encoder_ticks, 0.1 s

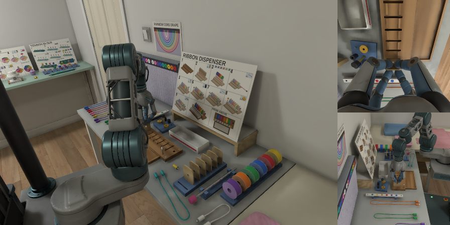R joints 0 -65 26 93 -2 61 -80, 396 383 81, -1 2 -100, -84 54 2, 15, tips 0 -17 157, 17 0 157, 0 17 157, -17 0 157. Torso joints 498. Base. Camera 157 -544 605, 33 82 -46, 91 -41 -9
2050,1305,2345,3101,2025,2739,1136,15,0,-17,157,17,0,157,0,17,157,-17,0,157,498,0,0,2048

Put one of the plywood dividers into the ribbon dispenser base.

2050,1305,2346,3101,2025,2739,1136,16,0,-17,157,17,0,157,0,17,157,-17,0,157,498,0,0,2048
